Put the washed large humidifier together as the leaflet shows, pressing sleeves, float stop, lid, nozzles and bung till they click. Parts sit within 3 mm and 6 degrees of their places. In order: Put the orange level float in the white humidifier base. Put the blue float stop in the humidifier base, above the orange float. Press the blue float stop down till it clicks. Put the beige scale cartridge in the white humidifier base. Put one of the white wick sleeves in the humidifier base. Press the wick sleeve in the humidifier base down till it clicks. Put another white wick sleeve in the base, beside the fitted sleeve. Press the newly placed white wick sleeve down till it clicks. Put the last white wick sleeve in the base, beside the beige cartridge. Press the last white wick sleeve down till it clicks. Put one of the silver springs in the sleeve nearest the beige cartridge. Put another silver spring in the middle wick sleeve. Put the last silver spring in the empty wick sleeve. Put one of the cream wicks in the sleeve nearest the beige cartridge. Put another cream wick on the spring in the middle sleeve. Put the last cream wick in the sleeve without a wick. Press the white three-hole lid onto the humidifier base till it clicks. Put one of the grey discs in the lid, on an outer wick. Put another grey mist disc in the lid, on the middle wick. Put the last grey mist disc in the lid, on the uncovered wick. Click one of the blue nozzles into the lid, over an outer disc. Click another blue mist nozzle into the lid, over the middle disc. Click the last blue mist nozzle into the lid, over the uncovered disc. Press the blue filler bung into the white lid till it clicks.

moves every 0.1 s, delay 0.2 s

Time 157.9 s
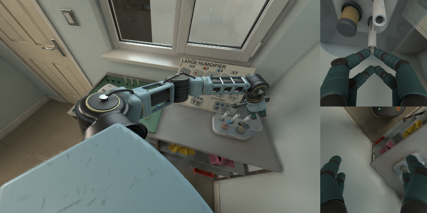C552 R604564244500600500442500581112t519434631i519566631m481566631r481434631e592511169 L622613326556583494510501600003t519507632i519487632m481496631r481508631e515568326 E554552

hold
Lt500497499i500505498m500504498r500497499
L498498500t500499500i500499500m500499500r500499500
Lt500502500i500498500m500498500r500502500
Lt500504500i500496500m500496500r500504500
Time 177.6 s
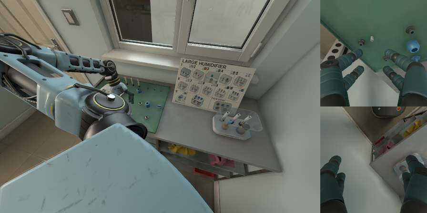C552 R605564245500600500442500581112t519434631i519566631m481566631r481434631e593511169 L449623351528592473569500573038t519527631i519473631m481473631r481527631e409529308 E554552

hold
hold
hold
hold
hold
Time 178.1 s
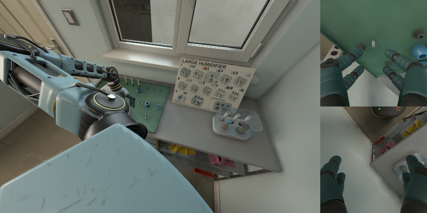C552 R605564245500600500442500581112t519434631i519566631m481566631r481434631e593511169 L450629349527593474569500573038t519527631i519473631m481473631r481527631e409530310 E554552

hold
L501499498
hold
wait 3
L503507495500501500500t500494500i500505500m500505500r500496500
L507515491e500506504
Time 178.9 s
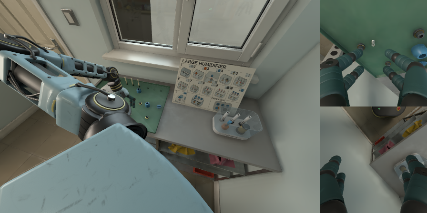C552 R605564245500600500442500581112t519434631i519566631m481566631r481434631e593511169 L450629349527593474569500573038t519527631i519473631m481473631r481527631e409530310 E554552

L509523488t500494499m500505500r500496500
L509525490t500494499i500505500m500505500r500496500
L505523493501500500500t500495500m500505500r500496500
L502517496t500496500i500504500m500505500r500496500
L500510498t500496500i500504500m500505500r500496500
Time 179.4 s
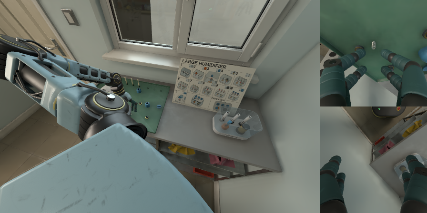C552 R605564245500600500442500581112t519434631i519566631m481566631r481434631e593511169 L453637346527593473569501572023t519519631i519479631m481480631r481522631e410532313 E554552

L500505498t500496500i500504500m500505500r500496500
L500502499t500496500i500504500m500505500r500496500
L500501499t500496500i500504500m500505500r500496500
Lt500496500i500504500m500505500r500496500
Lt500496500i500504500m500505500r500496500
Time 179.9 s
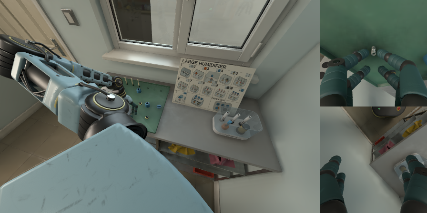C552 R605564245500600500442500581112t519434631i519566631m481566631r481434631e593511169 L454641346527593474569500572012t519513631i519485631m481487631r481516631e411534315 E554552

Lt500496500i500504500m500505500r500496500
Lt500501500i500499500m500505500r500496500
Lt500501500i500499500m500504500r500496500
Lr500496501
Lr500496500
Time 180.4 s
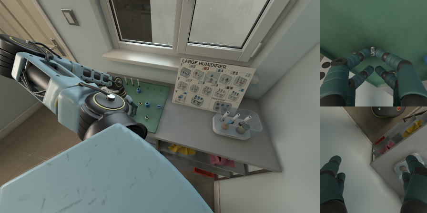C552 R605564245500600500442500581112t519434631i519566631m481566631r481434631e593511169 L454641346527593474569500572007t519510631i519487631m481494631r481510631e411534315 E554552

Lr500495500
Lt500497499i500505498m500505498r500496498
Lt500495500i500505500m500502500r500496500
Lt500497500i500502500
Lt500498498i500504498m500506497r500494497
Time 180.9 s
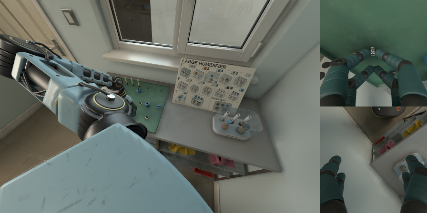C552 R605564245500600500442500581112t519434631i519566631m481566631r481434631e593511169 L454641346527593474569500572006t519509631i519488631m481494632r481507631e411534315 E554552

Lt500496497i500508496m500509495r500491495
hold
Lt500495498i500508497m500510496r500491496
hold
hold
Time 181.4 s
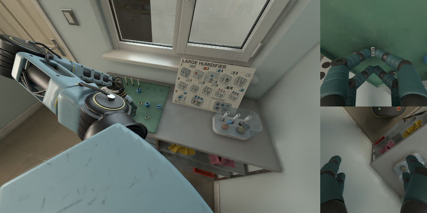C552 R605564245500600500442500581112t519434631i519566631m481566631r481434631e593511169 L454641346527593474569500572004t519509630i519489631m481495631r481506631e411534315 E554552

L500489498
L499478499
L495464503
L491454507
L487444511e493485476
L489439514e493486475
L502442512499499500500
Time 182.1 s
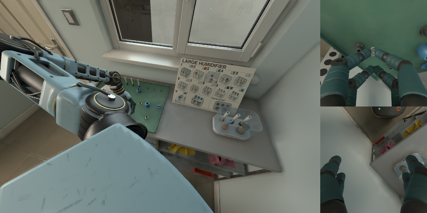C552 R605564245500600500442500581112t519434631i519566631m481566631r481434631e593511169 L452631347527593475569500572004t519509630i519489631m481495632r481507631e409530310 E554552

L520450508499496500500
L542464501499492500500
L558478496500489500500
L568488492500487499500
L572494490500486499500
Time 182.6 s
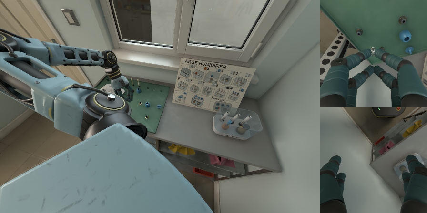C552 R605564245500600500442500581112t519434631i519566631m481566631r481434631e593511169 L456609351527593475567500575004t519509630i519489631m481495632r481507631e409524304 E554552

L573497489500485499500e512506528
L573498489500485499500
L573498489500485498500
L574497489500485498500
L574497488500484498500
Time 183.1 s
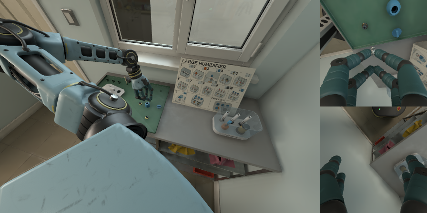C552 R605564245500600500442500581112t519434631i519566631m481566631r481434631e593511169 L485607348530593481551501586004t519509630i519489631m481495632r481507631e413525314 E554552

L574497488500484498500
L574498488500484498500
L574498489500485499500
L574498489500485499500
L574497490501484499500
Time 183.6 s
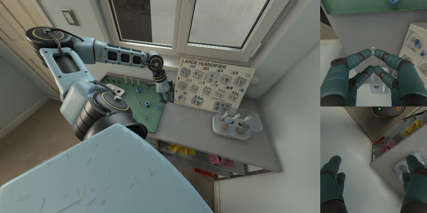C552 R605564245500600500442500581112t519434631i519566631m481566631r481434631e593511169 L515606344534593488532501595004t519509630i519489631m481495632r481507631e424535331 E554552

L574497489501484498500e569565524
L574497489501484498500e575554516
L574497488501485499500e579542509
L574497488501485499500e581532502
L574497488501485499500
